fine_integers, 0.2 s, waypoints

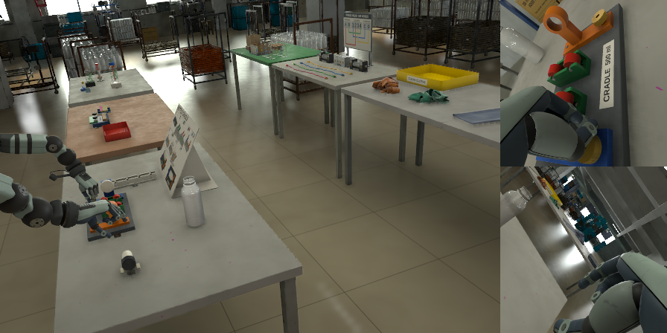R 517 -166 230, 47 5 -88, 85 27 46, 28, tips 12 11 104, 13 67 105, 6 36 62, -8 34 55. L 419 459 37, 0 -1 -100, -65 76 -1, 0, tips 22 -44 97, 15 -43 103, 6 -38 53, -8 -36 47. Base. Camera 570 -1231 794, 27 88 -40, 94 -34 -10
51659,-16587,23028,16508,21972,4713,2775,1223,1115,10437,1286,6685,10541,557,3615,6214,-818,3384,5523,41862,45931,3705,10806,-29406,184,0,2185,-4445,9670,1485,-4315,10256,578,-3812,5285,-825,-3590,4704,0,0,0

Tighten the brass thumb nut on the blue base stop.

51720,-16430,23024,16494,21969,4671,2777,1203,1022,10469,1280,6716,10540,558,3615,6185,-807,3385,5516,41883,46093,3544,10803,-29393,163,0,1807,-5890,8733,2065,-1595,8384,579,-3776,5290,-820,-3517,4772,-3,4,1
